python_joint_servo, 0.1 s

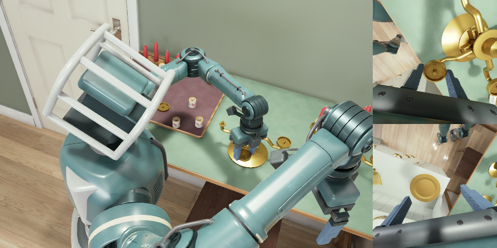R joints -13 144 42 74 -39 115 -156, 372 -305 473, 0 0 -100, 0 100 0, 110. L joints 92 34 -87 103 92 -94 -6, 443 114 118, 1 1 -100, 97 25 1, 49. Torso joints 467. Base. Camera 58 -603 1040, 17 68 -71, 98 -20 4
right.servo_j([-0.230, 2.519, 0.737, 1.288, -0.686, 2.010, -2.731])
right.gripper.move(0.110)
left.servo_j([1.614, 0.593, -1.510, 1.804, 1.614, -1.647, -0.107])
left.gripper.move(0.049)
torso.move(0.467)
base.move(0.000, 0.000, 0.000)

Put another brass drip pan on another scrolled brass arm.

left.gripper.move(0.061)
